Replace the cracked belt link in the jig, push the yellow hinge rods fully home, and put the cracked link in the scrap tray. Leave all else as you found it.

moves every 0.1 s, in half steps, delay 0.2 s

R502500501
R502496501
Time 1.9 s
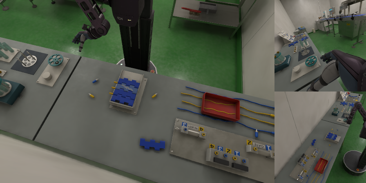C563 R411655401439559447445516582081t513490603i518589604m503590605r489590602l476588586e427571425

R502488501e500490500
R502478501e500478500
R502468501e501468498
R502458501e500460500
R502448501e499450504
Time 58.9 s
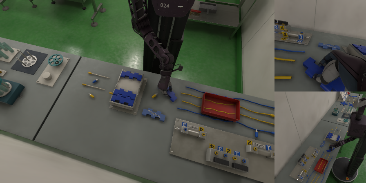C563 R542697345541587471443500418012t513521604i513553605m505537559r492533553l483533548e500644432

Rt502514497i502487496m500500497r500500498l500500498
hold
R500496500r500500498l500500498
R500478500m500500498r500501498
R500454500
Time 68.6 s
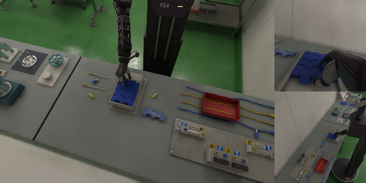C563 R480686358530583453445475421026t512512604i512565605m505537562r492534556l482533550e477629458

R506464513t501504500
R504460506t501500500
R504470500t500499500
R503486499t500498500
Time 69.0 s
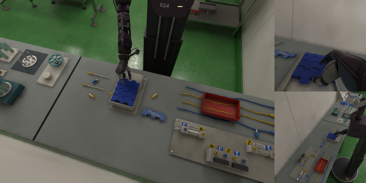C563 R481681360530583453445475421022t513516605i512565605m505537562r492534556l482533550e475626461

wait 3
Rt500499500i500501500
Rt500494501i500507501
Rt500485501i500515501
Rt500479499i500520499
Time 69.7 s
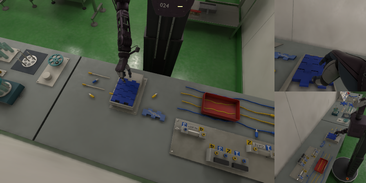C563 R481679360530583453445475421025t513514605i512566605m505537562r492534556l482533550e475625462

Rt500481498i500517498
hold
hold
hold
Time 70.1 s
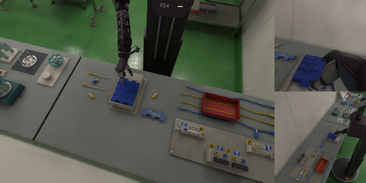C563 R481679360530583453445475421057t513492604i512587604m505537562r492534556l482533550e475626462

hold
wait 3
R484502498503498503500t500506501i500495501e468494494
R467502498508496507500t500511498i500489495e444488489
R445504498513494510500t500515493i500488492
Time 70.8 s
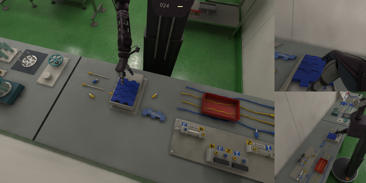C563 R480679360530583453445475420058t513491604i512586605m505537562r492534556l482533550e474625462

R434506500515494510500t500513488i500491489
R427508500516494513500t500511488i501491489
R427506500516492515500t501511493i501490494
R427506500518492515500t501511497i501490497
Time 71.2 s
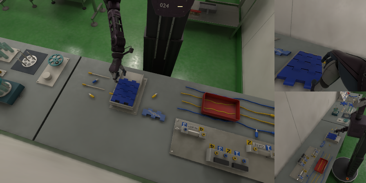C563 R468680361526589462450478416033t513508594i513571595m505537562r492534556l482533550e458621458

R427506500518492514500t501510499i501490499
R425508501518494514500t500503499i500498499
R425508501516494513500t500505498i501494497m500500498r500500498l500500499
R425506501516494513500t501504500i501496500m501500500r500501500l500499500
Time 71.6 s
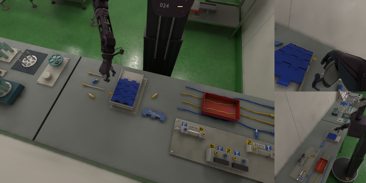C563 R454682362519594473456484412016t514519591i514560592m505537562r492534556l482533550e444613452

R427506500516492513500t500499500i501495499m500500499
R426508501518492515500t501506498i502489497m500500498r500501498l500500498e441450453
R426508501518494515500t500501500i500500501m500500501r500499500l500500501e448452452
R426508501518494515500t500505498i500496499m500499500r500500499l500500499e454454452
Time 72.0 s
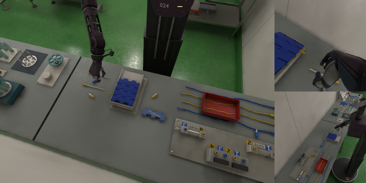C563 R439684362512598484461490408011t514521590i515554590m505537561r492534555l482533550e433605445

R427508500518494514500t500499501i499505502m500500502r500500501l500500501e461458452
R429512500516494513500i499503501r500500501
R429518500513494510500
R437528503510496508500
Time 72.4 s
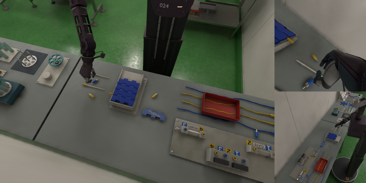C563 R425686363503600495466497406008t514524590i515554591m505536562r492534555l482533550e425597436

R445536502
R459540501
R470540501
R480538501
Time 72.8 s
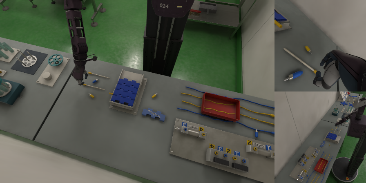C563 R414692363500600500468500405010t514523590i514555591m505537562r492534555l482533550e424599430

R489536500
R496532500
R500528500
R502518501
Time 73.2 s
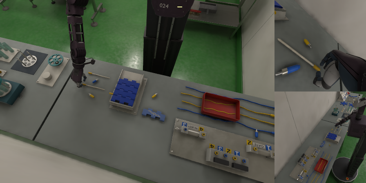C563 R410699363500600500468500405010t514523590i514556591m505537562r492534555l482533550e426604428

hold
hold
hold
Rt500505501i500496501
hold
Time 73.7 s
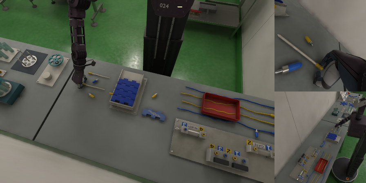C563 R410701363500600499468499405010t514523590i514556591m505537562r492534555l482533550e427606427

Rt500504500
Ri500495500
Rt500501500
Rt500496500i501495500
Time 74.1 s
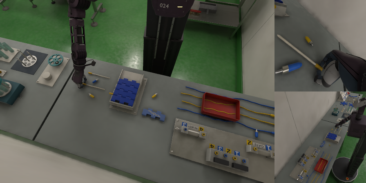C563 R410701363500600499467499405003t514528590i515551591m505537562r492534555l482533550e427606427

Ri500496501
Rt501504498i501496498m500500499r500500499
Rt501512495i501492495m500500497r500500498l501500498
Rt502517492i503489492
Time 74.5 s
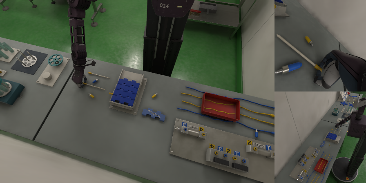C563 R410701363500600499467500405003t514526590i516546591m505537562r492534555l482533550e427606427

R503492499t501514493m500500497r500500497
R505478498i503488493m500500497l501500498
R519466495496500499500t502513494r500500498
R541458488491502496500m500500497r500500498l500500498
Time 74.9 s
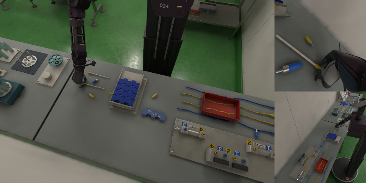C563 R411700364500600500467500405000t514530589i516546590m505537559r492534552l483533548e427605428

R558458484488502493500r500500498l500500498
R566458480490502494500
R561466481491502496500i503487492m500500498r500500498l500500498
R551474484
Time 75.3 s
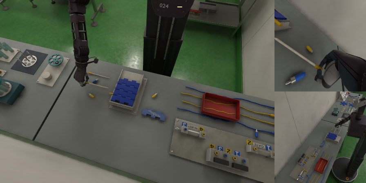C563 R420692361503600494466495406000t514530590i516546591m506537556r492533550l482533545e427603434

R534484490498500499500
R517490494m500501498r500501499l500501499
hold
R503500499
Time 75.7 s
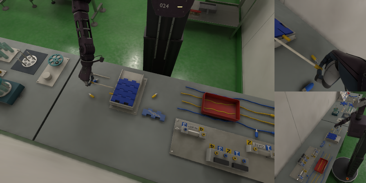C563 R427688359504600491466493406000t514530590i516546591m506537554r492534549l482533544e429604436

hold
Rr499501499l500501499
R503504503
R502506505501502498500
R503510508
R502510505
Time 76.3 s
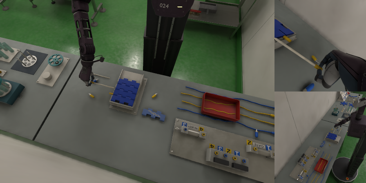C563 R427689359504600491466493406000t514530590i516546591m506538553r491535547l482535543e429604436

R505512504498502499500
R504510500
R509508499
R510504497
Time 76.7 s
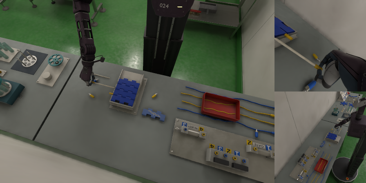C563 R427691360505599491465493407000t514530590i516546591m506538553r491535547l482535543e430606437

R514502497
R515500495
R515498495
R512498496
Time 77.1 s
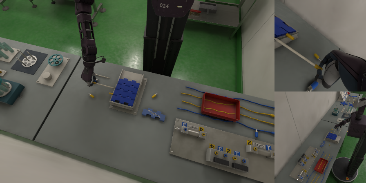C563 R429692360505599491464493407000t514530590i516546591m506538553r491535547l482535543e431608437

hold
hold
hold
R517500494502494505500
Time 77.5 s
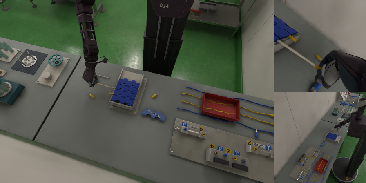C563 R431692359505599491464493407000t514530590i516546591m506538553r491535547l482535543e432608438

R535500488503490510500e502508490
R554498482500490511500
R566498479497494507500
R577500478494496504500
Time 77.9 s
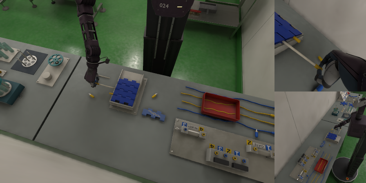C563 R436692358501600492469492405000t515530590i516546591m506538553r491535547l482535543e433610437

R581500478493498502500
R576500480493500502500
R566498480495500502500
R549498485
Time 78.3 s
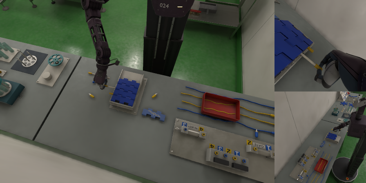C563 R450692354499599488470488405000t515530590i516546591m506538553r491535547l482535543e440619438

R535500488497500501500
R527500491
R524500494
R517498496
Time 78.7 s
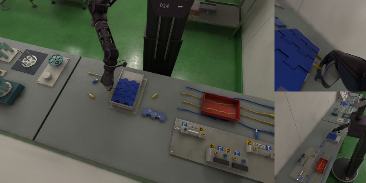C563 R457692351498599486470486406000t515530590i516546591m506538553r491535547l482535543e445624438

hold
hold
R504500500
hold
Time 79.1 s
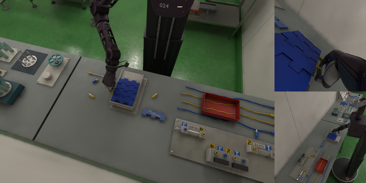C563 R459692351498599486470486406000t514530590i516546591m506538553r491535547l482535543e446625438

Rt501506497i501493495
Rt500499500i500499500
Rt500498500i500502500
Rt500496500i499504500
Rt500493501i499509499m500499502r500500501l500500501
Ri499508500m500499506l500498504
